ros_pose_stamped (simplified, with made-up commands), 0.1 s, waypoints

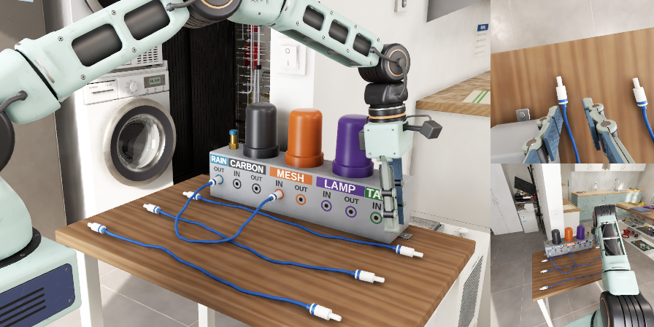R 633 -312 839, 2 -15 -99, -99 -10 0, 32. Base. Camera -241 -600 1209, 78 56 -29, 58 -81 0
pose: {position: {x: 0.6329, y: -0.3119, z: 0.8393}, orientation: {x: 0.740, y: -0.669, z: 0.056, w: 0.050}}
gripper: {position: 0.0325}
base: {forward: 0.0000, left: 0.0000, turn_left: 0.000}

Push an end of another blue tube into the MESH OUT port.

pose: {position: {x: 0.6456, y: -0.3262, z: 0.8324}, orientation: {x: 0.709, y: -0.700, z: 0.058, w: 0.053}}
base: {forward: -0.0005, left: 0.0000, turn_left: 0.000}
